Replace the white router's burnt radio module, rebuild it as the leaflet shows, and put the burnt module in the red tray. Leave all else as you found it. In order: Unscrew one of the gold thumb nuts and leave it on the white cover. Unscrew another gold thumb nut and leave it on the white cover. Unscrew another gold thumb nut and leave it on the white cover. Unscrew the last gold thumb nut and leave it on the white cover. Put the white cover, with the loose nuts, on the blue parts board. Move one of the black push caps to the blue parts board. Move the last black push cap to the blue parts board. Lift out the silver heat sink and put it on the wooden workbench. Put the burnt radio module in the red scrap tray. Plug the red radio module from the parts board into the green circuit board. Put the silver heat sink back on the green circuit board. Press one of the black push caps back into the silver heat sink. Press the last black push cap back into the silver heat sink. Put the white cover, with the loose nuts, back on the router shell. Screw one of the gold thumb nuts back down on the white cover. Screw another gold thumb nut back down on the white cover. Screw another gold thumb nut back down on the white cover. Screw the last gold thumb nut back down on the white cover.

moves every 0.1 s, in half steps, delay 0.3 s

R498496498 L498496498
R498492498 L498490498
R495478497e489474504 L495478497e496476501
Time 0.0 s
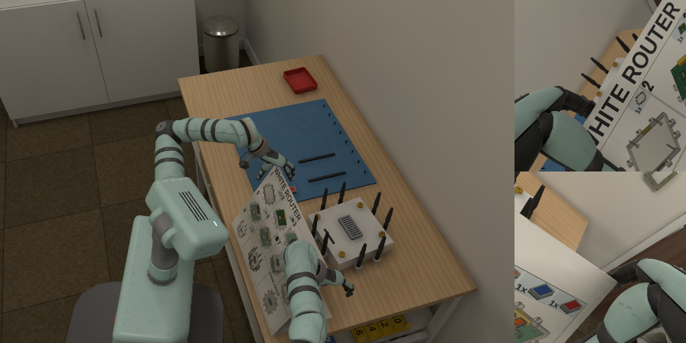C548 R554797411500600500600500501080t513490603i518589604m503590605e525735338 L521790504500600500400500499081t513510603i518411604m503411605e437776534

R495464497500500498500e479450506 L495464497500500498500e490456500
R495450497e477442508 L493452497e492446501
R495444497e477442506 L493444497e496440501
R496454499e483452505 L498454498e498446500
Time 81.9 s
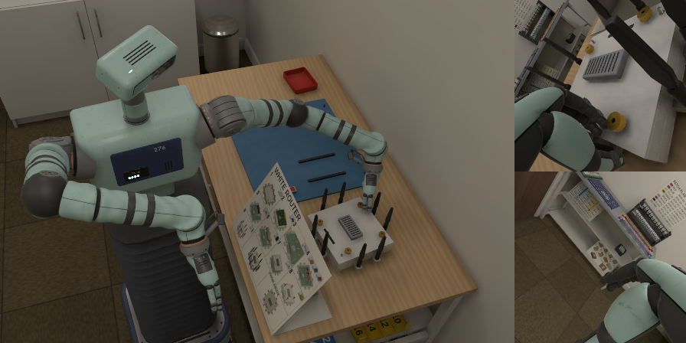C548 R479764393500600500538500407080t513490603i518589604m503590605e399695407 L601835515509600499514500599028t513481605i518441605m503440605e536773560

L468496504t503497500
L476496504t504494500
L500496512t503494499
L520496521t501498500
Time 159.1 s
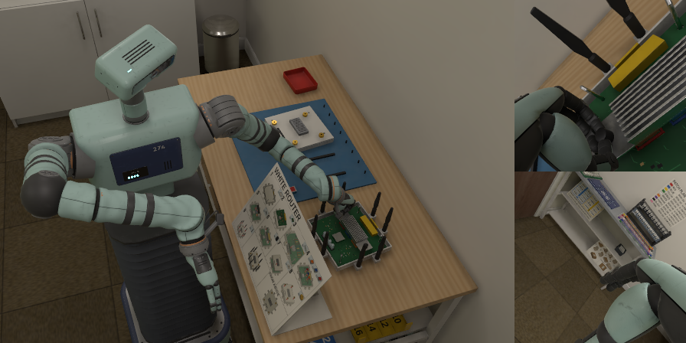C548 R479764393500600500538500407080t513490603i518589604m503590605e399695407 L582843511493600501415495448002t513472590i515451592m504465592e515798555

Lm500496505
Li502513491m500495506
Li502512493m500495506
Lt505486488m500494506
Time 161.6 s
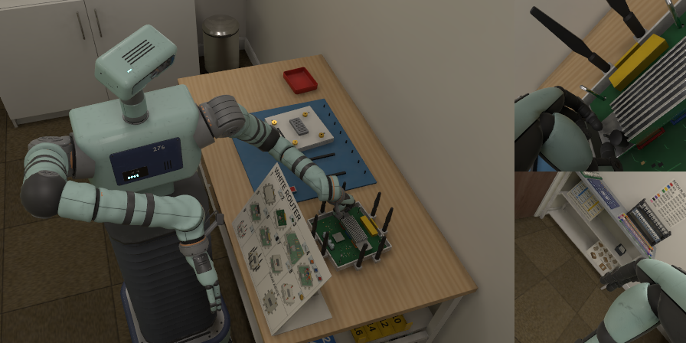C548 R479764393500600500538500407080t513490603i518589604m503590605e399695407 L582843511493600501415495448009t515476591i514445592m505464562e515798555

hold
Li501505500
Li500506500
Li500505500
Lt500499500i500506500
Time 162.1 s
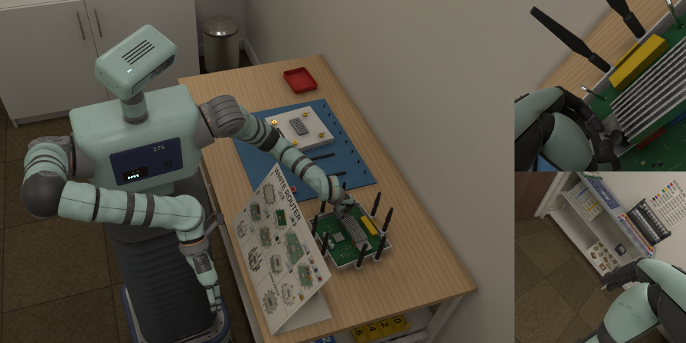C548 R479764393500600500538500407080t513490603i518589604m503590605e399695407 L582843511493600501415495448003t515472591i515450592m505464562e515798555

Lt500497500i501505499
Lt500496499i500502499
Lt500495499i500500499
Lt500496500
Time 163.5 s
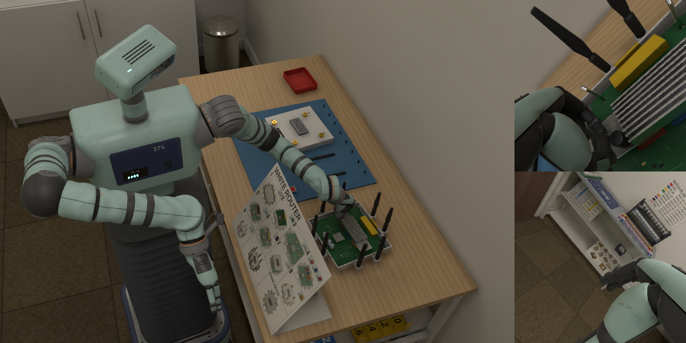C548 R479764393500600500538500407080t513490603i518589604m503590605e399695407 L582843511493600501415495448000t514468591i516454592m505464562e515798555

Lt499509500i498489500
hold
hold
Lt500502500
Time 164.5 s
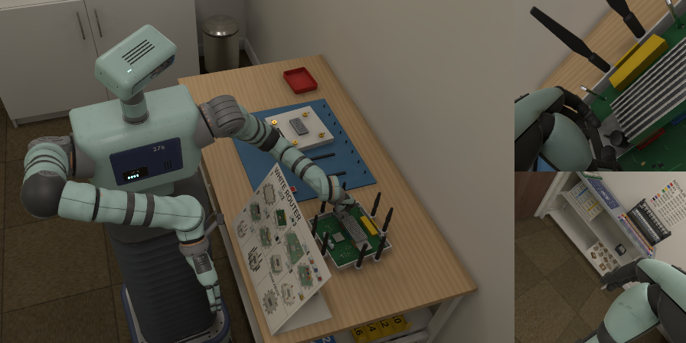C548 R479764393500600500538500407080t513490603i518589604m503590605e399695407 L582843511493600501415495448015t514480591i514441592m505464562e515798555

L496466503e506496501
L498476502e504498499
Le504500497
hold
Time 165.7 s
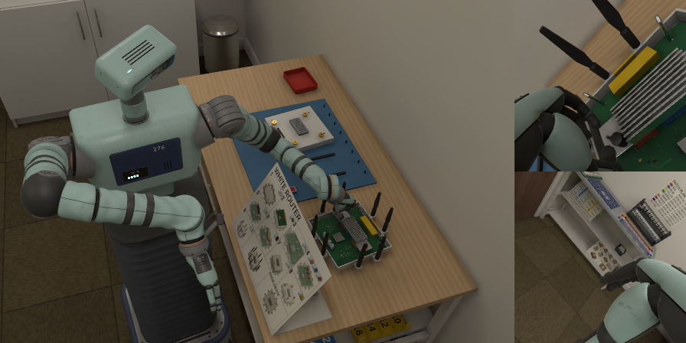C548 R479764393500600500538500407080t513490603i518589604m503590605e399695407 L581841507493600502413495451015t514480591i514441592m505464562e516798553

hold
hold
hold
Lt501495500i501505500
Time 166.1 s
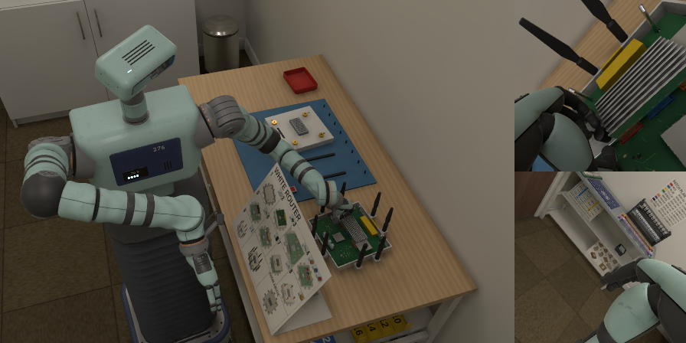C548 R479764393500600500538500407080t513490603i518589604m503590605e399695407 L580844506493600502412495452015t514480591i514441591m505464562e516798553

hold
Li501505500
Li500505500
Lt500499500i500505500
Lt500498500i500505500
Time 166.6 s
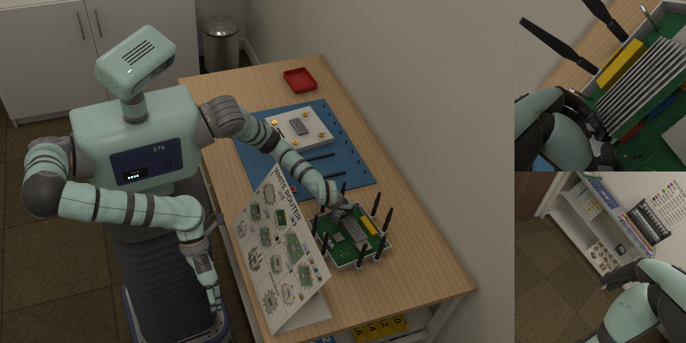C548 R479764393500600500538500407080t513490603i518589604m503590605e399695407 L580844506493600502412495452008t515476591i515446592m505464562e516798553

Lt500497500i501505500
Lt500497500i500501500
Lt500500499i500502499
Lt500498497i500504497m500500499
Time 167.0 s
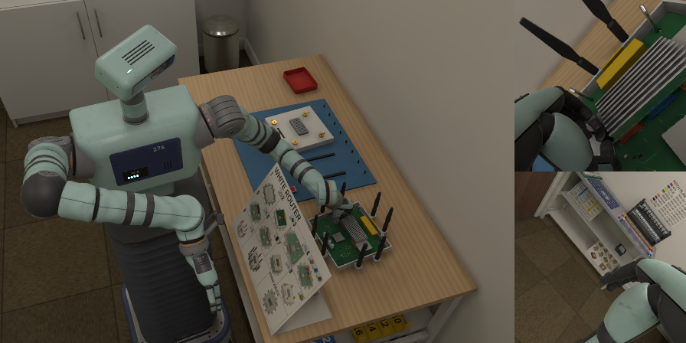C548 R479764393500600500538500407080t513490603i518589604m503590605e399695407 L580844506493600502412495452004t515474591i515451592m505464562e516798553

L498498500t500495497i501506496m500500497
hold
Lt501495499i501505499m500500497
Lm500500497
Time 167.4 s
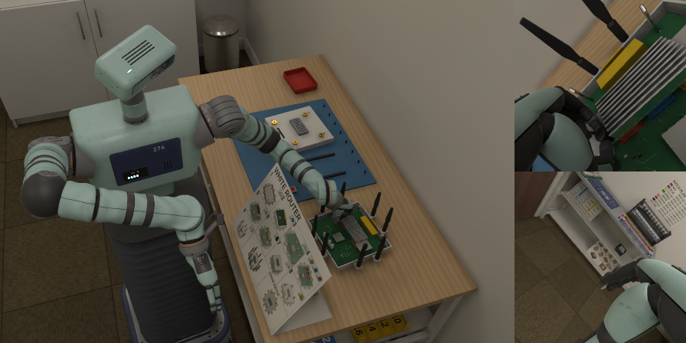C548 R479764393500600500538500407080t513490603i518589604m503590605e399695407 L580844506493600502412495452003t514473590i515452591m505464561e516798553

Li501505498
Lt501495498m500500497
hold
L498492500
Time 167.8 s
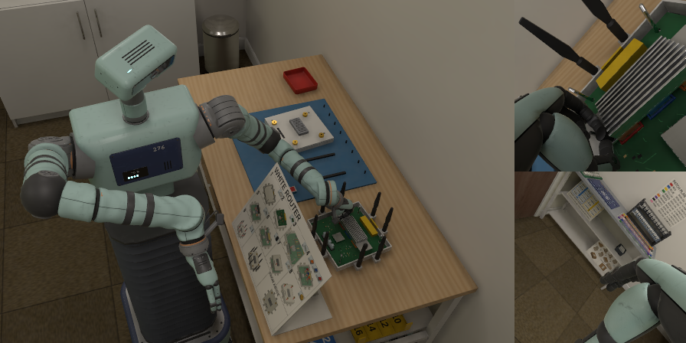C548 R479764393500600500538500407080t513490603i518589604m503590605e399695407 L580844506493600502412495452003t515473590i516452592m505464557e516798553

L498486500m500499498
L498480500
L498480500e505494503
L496484501
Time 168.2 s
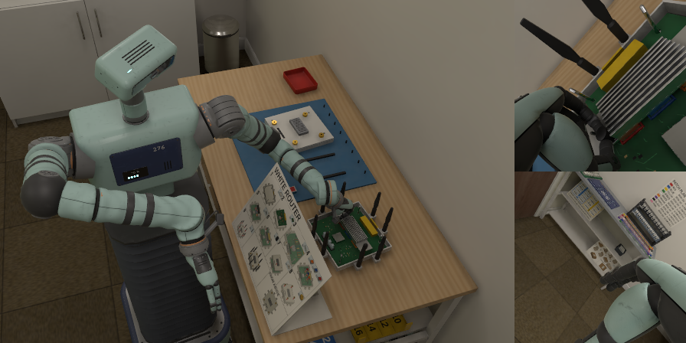C548 R479764393500600500538500407080t513490603i518589604m503590605e399695407 L580843506493600502412495452003t515473590i516453592m505463555e516798553

hold
hold
L498496500
hold
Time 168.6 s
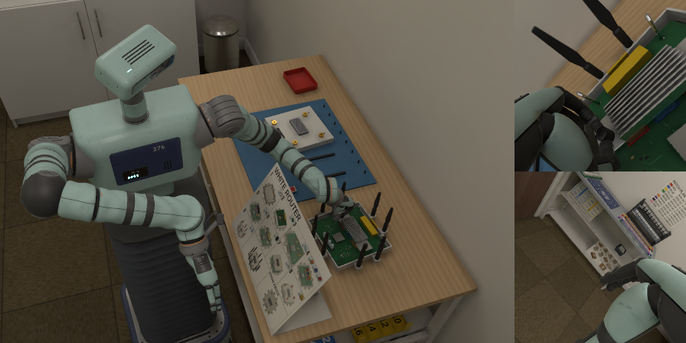C548 R479764393500600500538500407080t513490603i518589604m503590605e399695407 L580840506493600502412495452003t515473590i516453592m505463554e517798554

L498488500
L498476500
L498454502
L498428502
L499410504e510502488
L498402509t501494497i501505497m500499499e514502485
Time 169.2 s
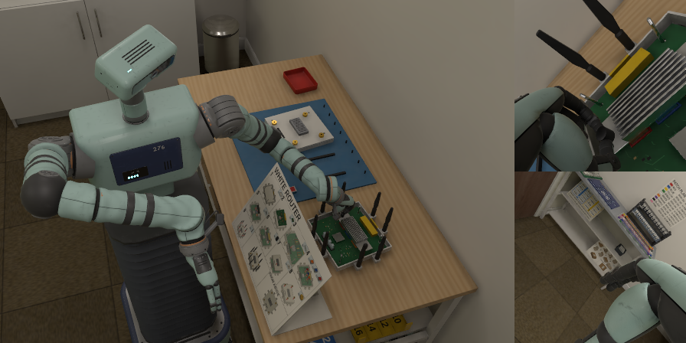C548 R479764393500600500538500407080t513490603i518589604m503590605e399695407 L580837506493600502412495452003t515473590i516453592m505463554e517798553

L495408529500502498500e506500497
L495426558501504496500t500496499i501504499e491488528
L493450583501504496500
L492474599501504496500t499499502i499501502m500502510
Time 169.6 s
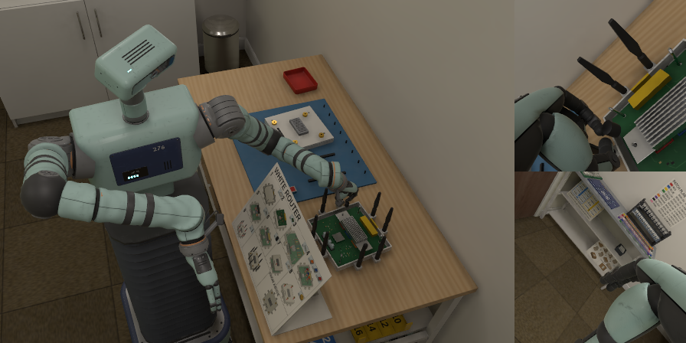C548 R479764393500600500538500407080t513490603i518589604m503590605e399695407 L580818508494600502412495452000t515469588i516456589m505462553e518798552

L491494603501506494500t499498502i499500502
L494500574501504494500t499497501
L498498531t500496500
Lt500499499
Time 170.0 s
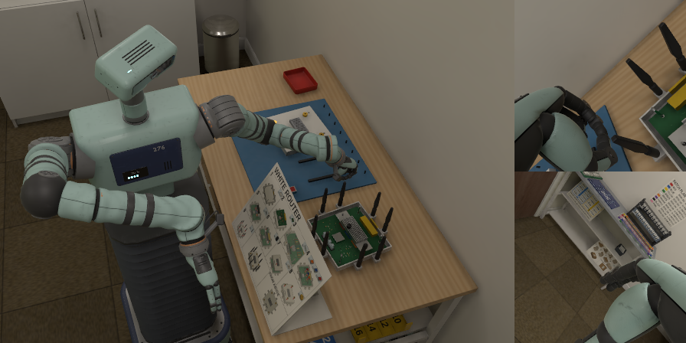C548 R479764393500600500538500407080t513490603i518589604m503590605e399695407 L579810526497600502411498455000t515468589i516458591m505464557e509792567

Lt501498499i501503498m500499498
Lm500500498
Lm500500497
Lm500500497
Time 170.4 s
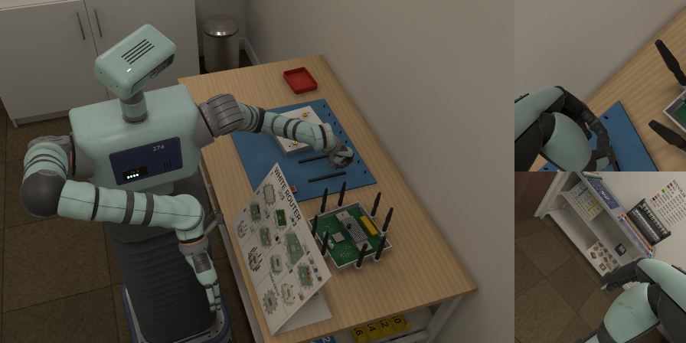C548 R479764393500600500538500407080t513490603i518589604m503590605e399695407 L579810533499600503410501456000t514467590i516457592m505464562e506791570

Lt500499500i499501501m500500498
Lt500505506i498493508
Lt499520513i496475514m500500502
Lt500536513i497461511
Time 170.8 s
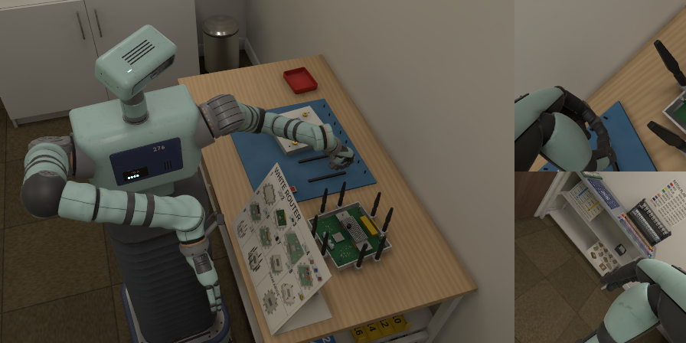C548 R479764393500600500538500407080t513490603i518589604m503590605e399695407 L579810533499600503410501456000t515467590i516457592m505464558e506791570

Lt499535507i498464504m500499503
Lt500523501i500479499m500500503
Lt499512498i501491498
Li501496499
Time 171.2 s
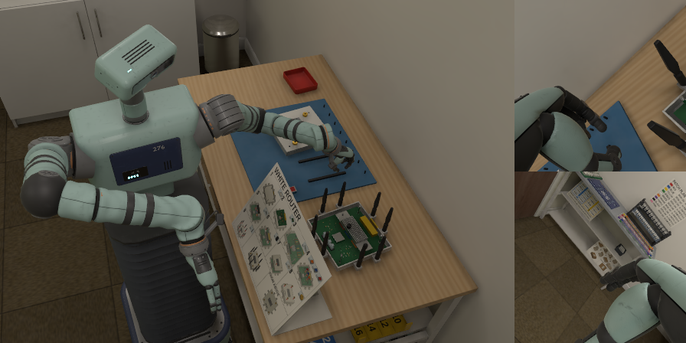C548 R479764393500600500538500407080t513490603i518589604m503590605e399695407 L579810533499600503410501456043t514497605i512421606m505463560e506791569

Lt499504499
hold
hold
hold
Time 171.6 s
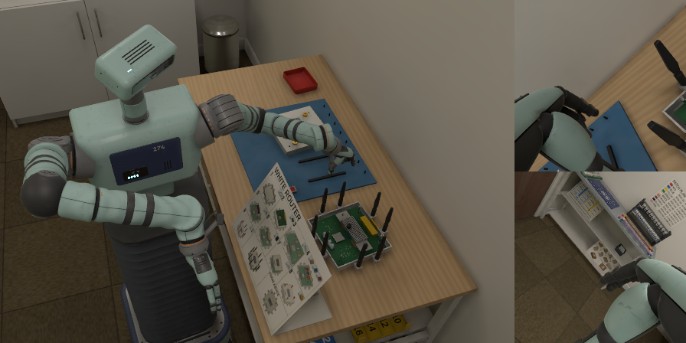C548 R479764393500600500538500407080t513490603i518589604m503590605e399695407 L579810533499600503410501456058t513509603i513413605m505464563e506791569

hold
L499494492t500489501i500505501
L502492477t500484501i500511501
L505494450498502500500t500484501i500511501
L508498425t500487500i500512500
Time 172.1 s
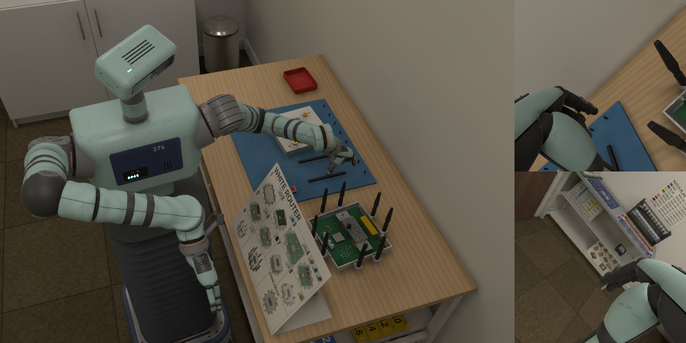C548 R479764393500600500538500407080t513490603i518589604m503590605e399695407 L579810532499600503410501456058t513508604i513412604m505464563e507791569

L512506410498504498500t500487500i500513500
L511516406t500487500i500513500
L509528409498504498500t500490500i500512500
L508540415t500500499i500502500e529512450
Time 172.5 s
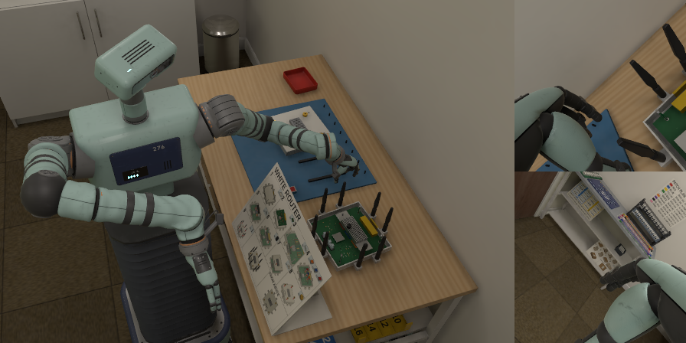C548 R479764393500600500538500407080t513490603i518589604m503590605e399695407 L582811517499600501409500458031t513490604i513428605m505464563e515795559

L507554429t500496499i500506499m500500498e522506465
L505562448498502498500t500499500i500504500m500499500
L501552473
L499534492i500501500m500500501
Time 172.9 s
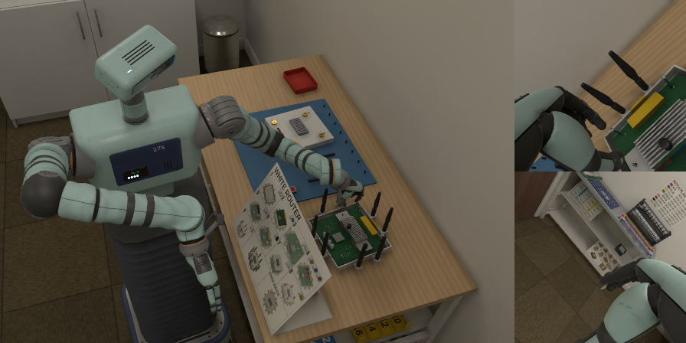C548 R479764393500600500538500407080t513490603i518589604m503590605e399695407 L584820498500600501409500459019t513482604i513437605m505464562e521798547

L498516500t500493499i500507499m500500499
L496504503t500499500i500501500m500501500
L496498503t500495499i500505499m500500499
Lt500502501i500497501m500500501
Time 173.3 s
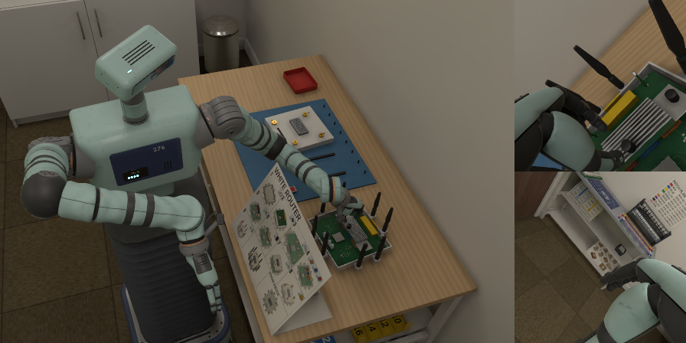C548 R479764393500600500538500407080t513490603i518589604m503590605e399695407 L585829495500600500408501460014t513480604i513442605m505463562e522799546

L498498500t500502501
L500510500
L502524498
L500530500
L498530500
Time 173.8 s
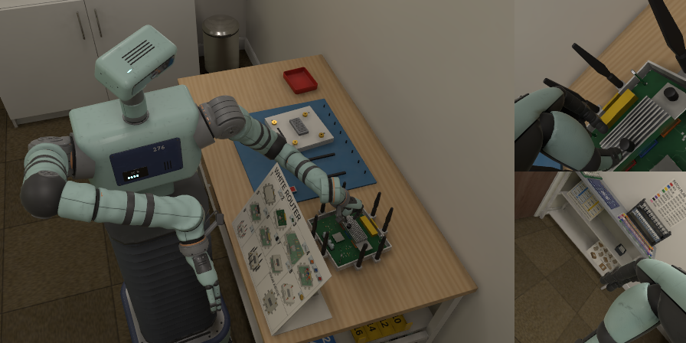C548 R479764393500600500538500407080t513490603i518589604m503590605e399695407 L585830495500600500408500460014t513479605i513442606m505463562e521799547

L498516500498500500500
hold
hold
Lt500496500i500504500
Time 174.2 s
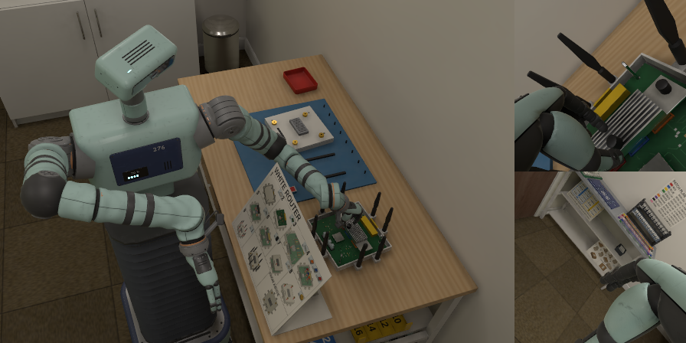C548 R479764393500600500538500407080t513490603i518589604m503590605e399695407 L585837494500600500408500460015t513479605i513442606m505463563e521799547

Lt500494500i500506500
Lt500494500i500506500
Lt500494500i500506500
Lt500495500i500506500
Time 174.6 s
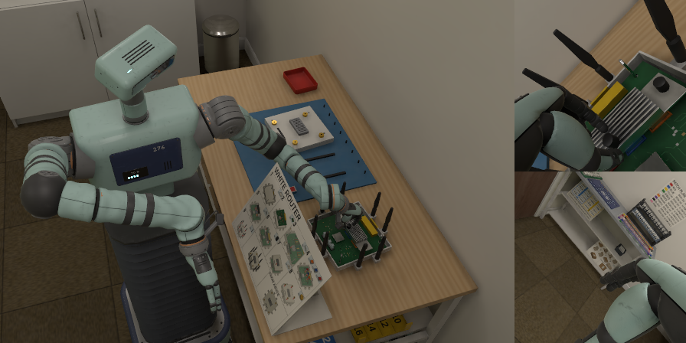C548 R479764393500600500538500407080t513490603i518589604m503590605e399695407 L585837494500600500408500460010t513477605i513444606m505463563e521799547

Lt500495500i501507500
Lt500496498i501505498
Lt501491497i502510496m500500498
Lt501486495i502514494m500500497
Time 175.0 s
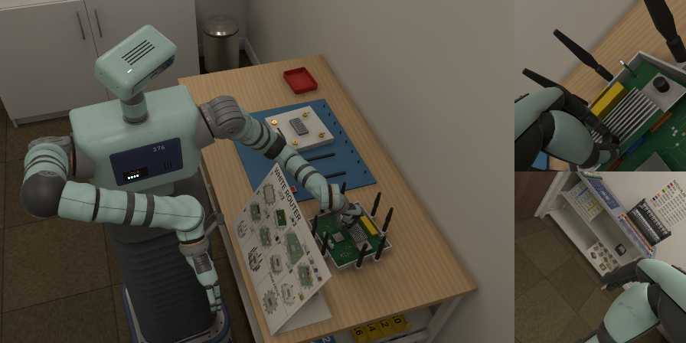C548 R479764393500600500538500407080t513490603i518589604m503590605e399695407 L585837494500600500408500460004t513472605i513449607m505463563e521799547

Lt501486495
Lt501485495m500500497
hold
Lm500500497
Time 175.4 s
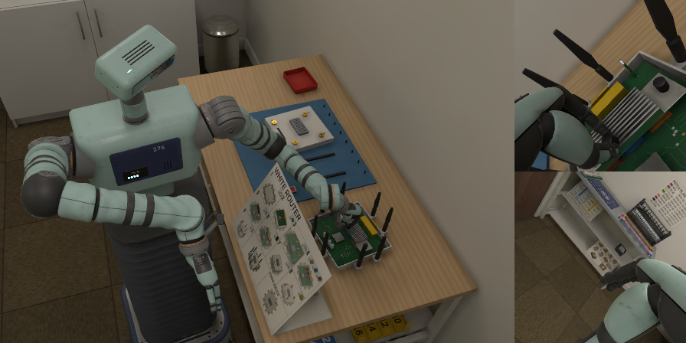C548 R479764393500600500538500407080t513490603i518589604m503590605e399695407 L585837494500600500408500460002t513471604i513451605m505463560e521799547

hold
hold
L498486500t502486495m500500497e506494501
L498470502
L499448504
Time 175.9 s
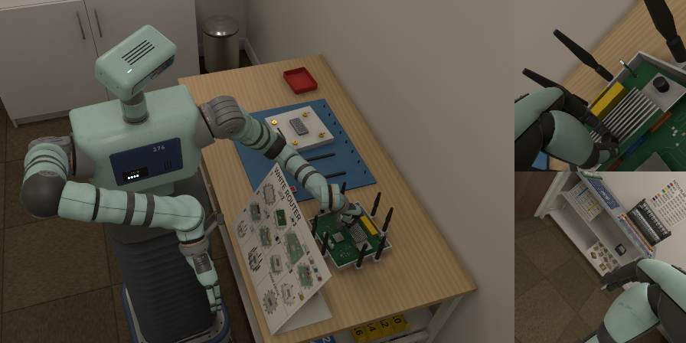C548 R479764393500600500538500407080t513490603i518589604m503590605e399695407 L585837494500600500408500460002t513471604i513451605m505463557e521799547

L500430508m500499498
L510428533
L521438559e509474535
L527448580502500498500e506464552
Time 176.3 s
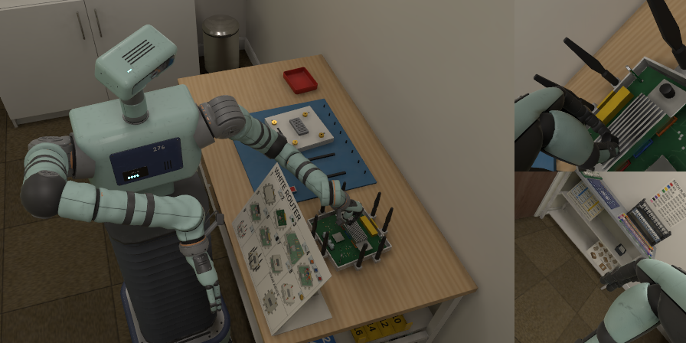C548 R479764393500600500538500407080t513490603i518589604m503590605e399695407 L586829495500600499408500460002t513471604i513451605m505463554e522798547

L530456592e497462558
L519470598501498496500e480466565
L503486601
L482512597
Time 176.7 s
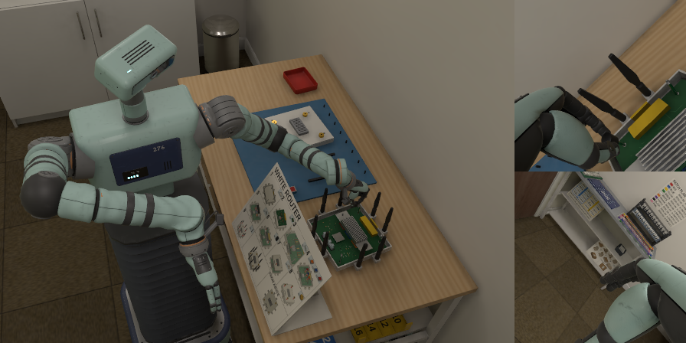C548 R479764393500600500538500407080t513490603i518589604m503590605e399695407 L591817509501600500408501460002t513471604i513451605m505462553e522792557

L462532589501500496500
L450546583
L447554575
L453560562500498498500e426494528
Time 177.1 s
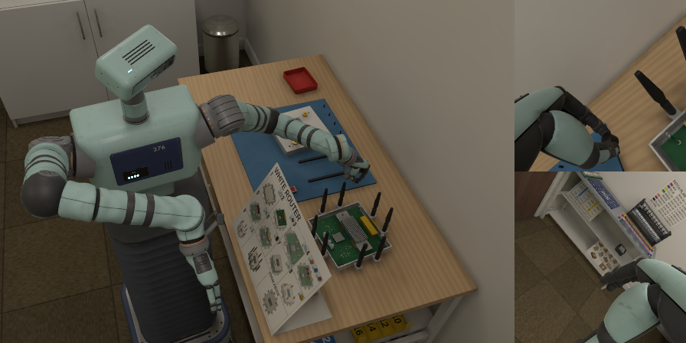C548 R479764393500600500538500407080t513490603i518589604m503590605e399695407 L590817530503600500408502460002t513471604i513451605m505462553e509787571

L462566548e440498517
L477574527e463512499
L489576508e483522485
L496560499e495520485
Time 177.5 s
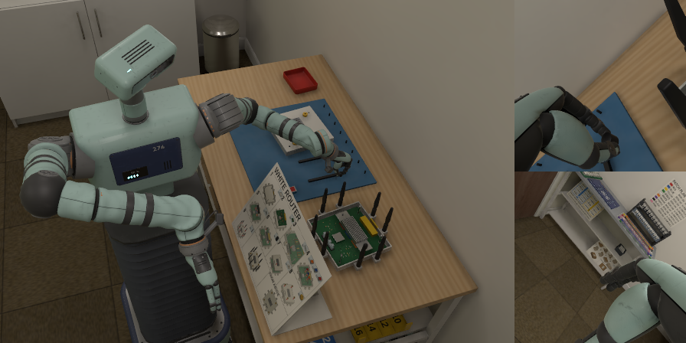C548 R479764393500600500538500407080t513490603i518589604m503590605e399695407 L580830545505600500409504459002t513471604i513451605m505462553e493786578

L498538498
L498516500502500498500
hold
L498498500500500500500
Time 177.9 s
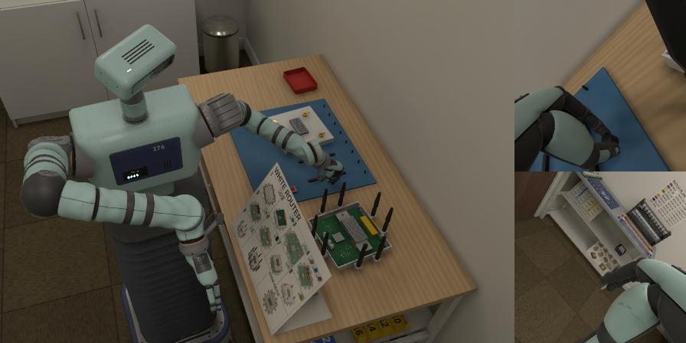C548 R479764393500600500538500407080t513490603i518589604m503590605e399695407 L578845547504600500409504459002t513471604i513451605m505462553e491790575

hold
hold
Lt500490497i502511496
Lt500497499i501504499
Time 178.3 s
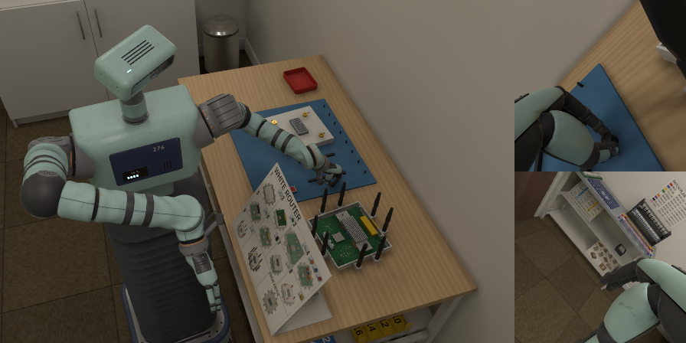C548 R479764393500600500538500407080t513490603i518589604m503590605e399695407 L578846547505600501409505459002t513471604i513451605m505462553e491791575

Lt500501500i500499500
Lt500501500i500499500
Lt500502500i499498500
Lt500503500i499498500
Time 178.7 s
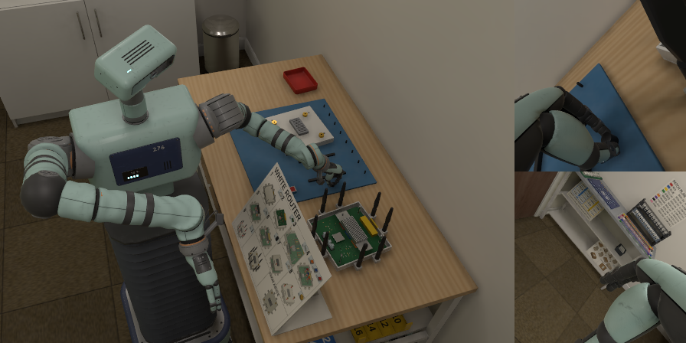C548 R479764393500600500538500407080t513490603i518589604m503590605e399695407 L578846547505600501409505459003t513472604i513450606m505462553e491791575

Lt500507500i499494499m500500501
Lt500510500i500493499m500499503
Lt500510501i500495500m500500504
Lt499509500m500501507
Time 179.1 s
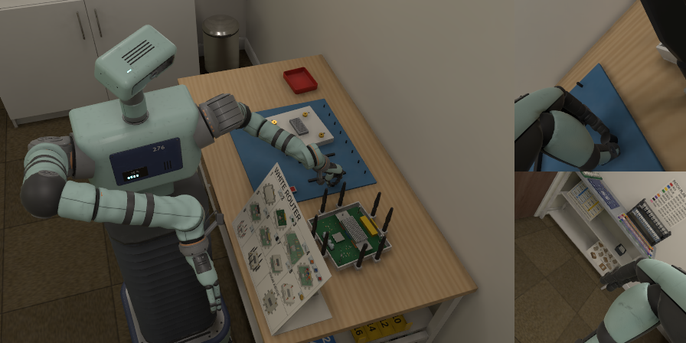C548 R479764393500600500538500407080t513490603i518589604m503590605e399695407 L578846547505600501409505459007t513473604i513446606m506462553e491791575

hold
Lt499506501m500500502
Lm500500502
Lt500502501
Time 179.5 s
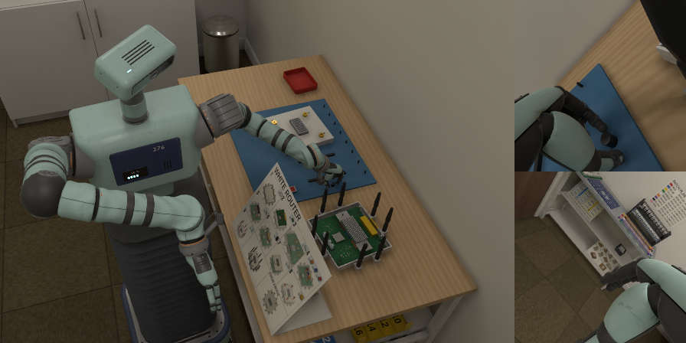C548 R479764393500600500538500407080t513490603i518589604m503590605e399695407 L578846547505600501409505459018t513482604i513441606m506463560e491791575

hold
L498498500t500501500
L498488500m500500501
L498476500t499500500
L498468500t500497500
L498470500
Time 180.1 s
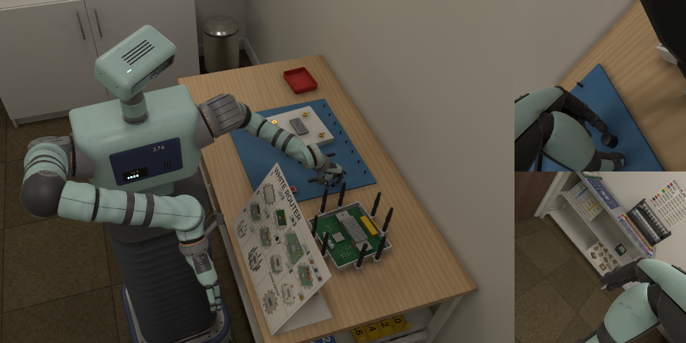C548 R479764393500600500538500407080t513490603i518589604m503590605e399695407 L578846547505600501409505459019t513483605i513441606m506463562e491790575

L498480500t500497500
Lt500498500
hold
hold
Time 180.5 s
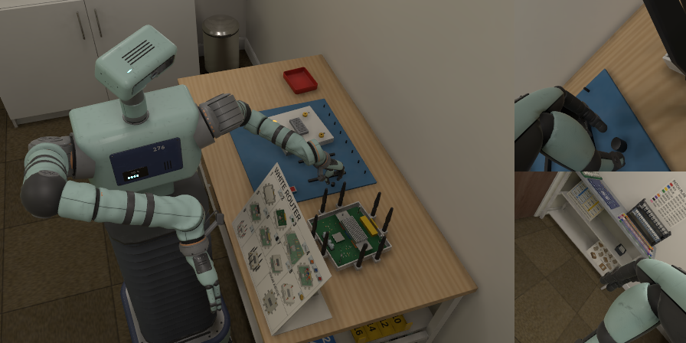C548 R479764393500600500538500407080t513490603i518589604m503590605e399695407 L578840547505600501409505459017t513481605i513441606m506463562e491789576

Lt500501500i500499500
Lt500507501i500491501
Lt500518501i500481501
Lt500526500i500474499
Lt500524498i500479497
